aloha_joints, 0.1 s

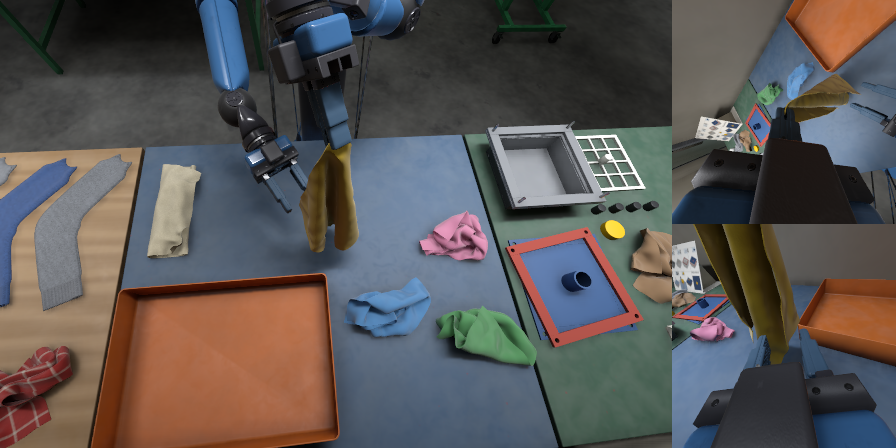R joints -14 -19 92 89 -22 -96, 459 -36 160, 77 57 -27, 60 -80 0, 44. L joints -43 15 120 -42 -113 -34, 485 28 391, 57 32 -76, -58 -50 -64, 2. Torso joints 840. Base. Camera 738 10 704, -39 5 -92, 0 100 6
[-0.749, 0.260, 2.093, -0.741, -1.977, -0.588, 0.02, -0.246, -0.326, 1.605, 1.552, -0.377, -1.669, 0.47, 0.840, 0.000, 0.000, 0.000]

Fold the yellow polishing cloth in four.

[-0.750, 0.260, 2.094, -0.742, -1.977, -0.587, 0.00, -0.258, -0.299, 1.578, 1.554, -0.365, -1.669, 0.47, 0.840, 0.000, 0.000, 0.000]
